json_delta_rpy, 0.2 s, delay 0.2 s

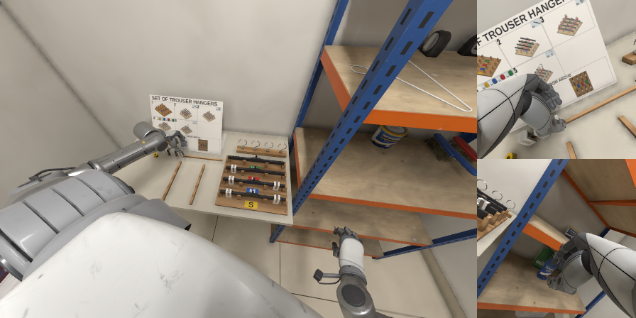R 447 -186 922, 49 5 -87, 87 7 49, 26, tips 15 30 134, 25 71 135, 6 72 136, -11 72 131. L 460 640 936, 9 -19 -98, -91 -42 0, 31, tips 15 -27 134, 26 -75 135, 7 -75 136, -11 -43 71. Base. Head 33 51. Camera 117 44 1593, 53 34 -78, 55 -84 0

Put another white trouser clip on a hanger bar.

{"left": {"position": {"x": -1.9, "y": 8.7, "z": -5.6}, "rotation": {"roll": -0.3, "pitch": -0.1, "yaw": 0.3}}}
